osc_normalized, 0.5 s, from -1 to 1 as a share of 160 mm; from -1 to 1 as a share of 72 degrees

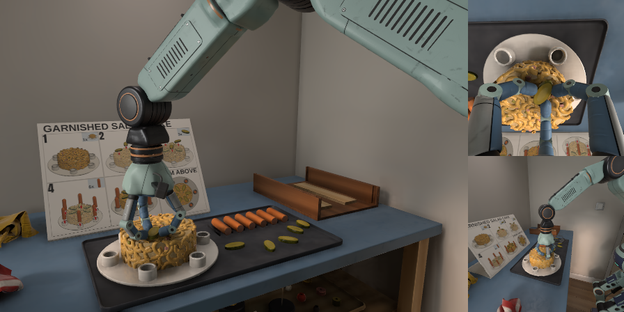R 516 247 72, 0 -1 -100, 52 85 -1, 24, tips 0 -24 133, 16 9 132, -16 9 132. Base. Camera -111 423 352, 85 -49 -19, -50 -87 1

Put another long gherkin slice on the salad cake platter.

[0.000, 0.000, 0.000, 0.000, 0.000, 0.000, 0.44, 0.000, -0.025, -0.004, 0.050, 0.024, 0.001, -0.050, 0.024, 0.001, 0.000, 0.000, 0.000]
